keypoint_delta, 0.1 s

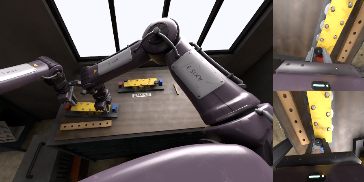R -177 580 318, 1 100 0, 8 0 100, 26. L -385 579 364, 0 100 -1, 19 -1 -98, 28. Base. Camera 660, 0 79 62, 100 0 0

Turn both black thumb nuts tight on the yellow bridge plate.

R499501500502499527501500474 L500500500494501529505500475 B500500500
